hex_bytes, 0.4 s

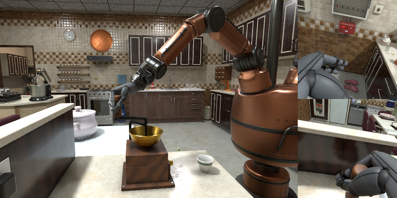R -112 108 559, -15 79 -60, -97 0 24, 0, tips 15 38 104, 20 43 106, 6 37 102, -9 37 46. L 765 -83 485, -74 54 -40, -52 -9 85, 81, tips 13 10 103, 18 -89 104, 3 -89 105, -11 -90 102. Camera 1264, 0 13 99, 100 0 0

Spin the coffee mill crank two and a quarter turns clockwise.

55571C5DD8038007FDFFF8008008008008008008008008008008008007F77FC7F08048007FE000800800800800800800800800800800800800
